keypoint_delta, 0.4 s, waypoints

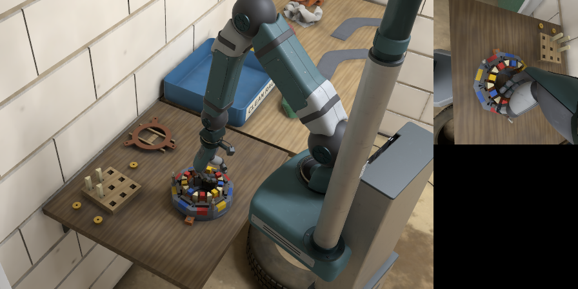R 58 1112 1052, 53 83 20, -81 56 -17, 26, tips 15 27 124, 24 67 125, 6 67 125. Base. Camera 1214, 3 68 73, 100 -5 0

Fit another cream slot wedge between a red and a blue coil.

R493500508527480488499506483t500490500i500509500m500509500 B500500500
